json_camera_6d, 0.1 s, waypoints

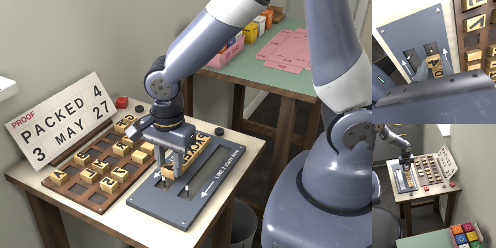R -37 97 844, 1 82 57, -86 -28 42, 33. Base. Camera 607, -1 -82 -57
{"arm": {"position": [-0.037, 0.097, 0.844], "rotation": [-0.506, 0.496, -0.705, -0.862, -0.280, 0.422], "gripper": 0.033}, "base": [0.000, 0.000, 0.000]}

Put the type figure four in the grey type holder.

{"arm": {"position": [-0.036, 0.104, 0.851], "rotation": [-0.504, 0.503, -0.702, -0.864, -0.278, 0.420], "gripper": 0.025}, "base": [0.000, 0.000, 0.000]}
